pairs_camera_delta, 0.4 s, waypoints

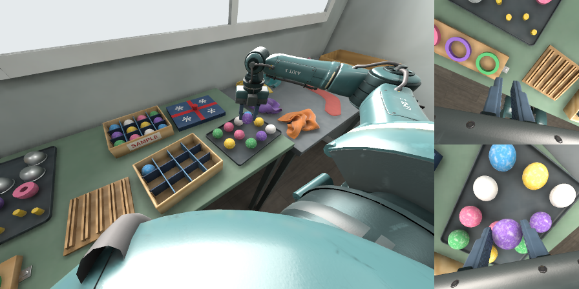R 124 -114 591, 1 67 74, 100 5 -6, 44. L -498 135 196, 0 67 74, 66 -56 50, 15. Base. Head -29 48. Camera 460, 0 -67 -74

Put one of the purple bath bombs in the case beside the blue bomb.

R: position x=-118 y=+64 z=-62 rotation rx=-0.2 ry=+0.0 rz=-0.1 grip=-3 | L: position x=+0 y=+0 z=+0 | base forward=+0 left=+0 turn_left=+0.0 | head pan=+0.1 tilt=+0.0
